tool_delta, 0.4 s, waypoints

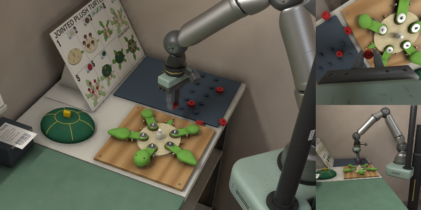R 118 1029 1354, 5 100 -5, -69 0 -72, 26. Base. Camera 1104, 4 61 79, 100 -6 0

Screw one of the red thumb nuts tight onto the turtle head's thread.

R500500500500500501474 B468534500
